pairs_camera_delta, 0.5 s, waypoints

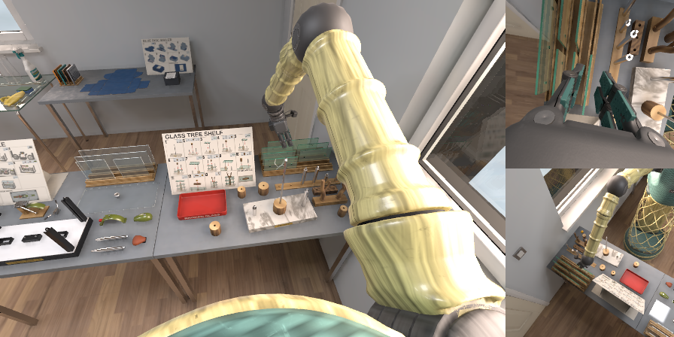R 161 -131 1102, 35 62 70, 1 75 -67, 30. Base. Head -23 45. Camera 893, 0 -71 -71

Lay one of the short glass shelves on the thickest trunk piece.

position x=-17 y=-5 z=+59 rotation rx=-2.9 ry=-1.7 rz=-7.9 | base forward=+0 left=+0 turn_left=+0.0 | head pan=+0.1 tilt=+0.0
